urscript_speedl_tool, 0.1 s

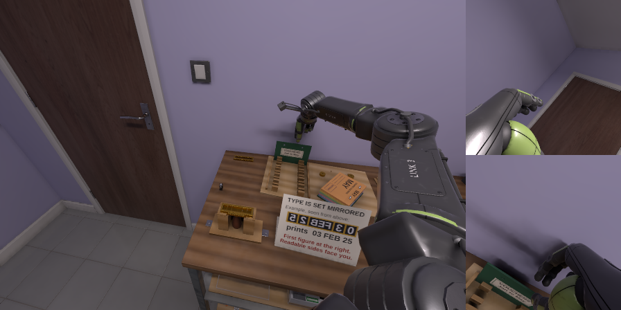R 287 422 708, 2 100 0, 29 0 96, 16, tips 15 31 124, 24 63 125, 6 63 125, -10 40 66, -21 39 59. L -492 81 -24, 14 -12 98, 92 38 -8, 96, tips 15 12 123, 21 -106 124, 4 -106 125, -13 -107 122, -28 -104 102. Base. Head -33 36. Camera 574, 0 59 81, 100 0 0

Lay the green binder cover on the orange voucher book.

speedl(in_tool([0.008, -0.001, 0.065, 0.00, 0.00, 0.00]), a=5) # right
rq_move(212) # right
set_thumb([0.000, 0.000, 0.000]) # right
set_index([0.000, 0.000, 0.000]) # right
set_middle([0.000, 0.000, 0.000]) # right
set_ring([0.000, 0.000, 0.000]) # right
set_little([0.000, 0.000, 0.000]) # right
speedl(in_tool([0.000, 0.000, 0.000, 0.00, 0.00, 0.00]), a=5) # left
rq_move(0) # left
set_thumb([0.000, 0.000, 0.000]) # left
set_index([0.000, 0.000, 0.000]) # left
set_middle([0.000, 0.000, 0.000]) # left
set_ring([0.000, 0.000, 0.000]) # left
set_little([0.000, 0.000, 0.000]) # left
set_base([0.000, 0.000, 0.00])
set_head([0.00, 0.00])
